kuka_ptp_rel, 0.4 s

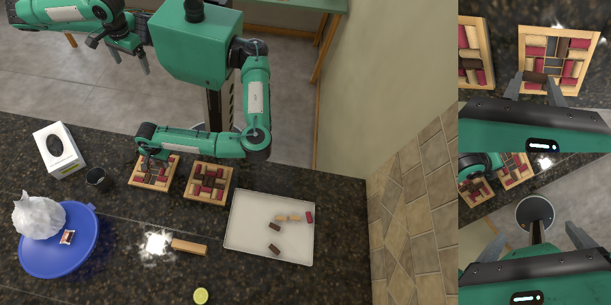R joints 123 34 -75 118 -49 104 -80, 355 -100 435, 0 0 -100, -10 -99 0, 110. L joints 90 22 -96 104 88 -84 85, 529 19 104, 1 -1 -100, 5 -100 1, 44. Torso joints 707. Base. Camera 886 453 1049, -47 -17 -87, -36 93 0

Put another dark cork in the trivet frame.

R: PTP_REL {A1 0.06, A2 -0.06, A3 0.04, A4 -0.09, A5 0.06, A6 0.06, A7 0.02}
L: PTP_REL {A1 -2.33, A2 -6.61, A3 -1.12, A4 -4.37, A5 -1.96, A6 1.10, A7 7.58}
L: GRIP(40.0)
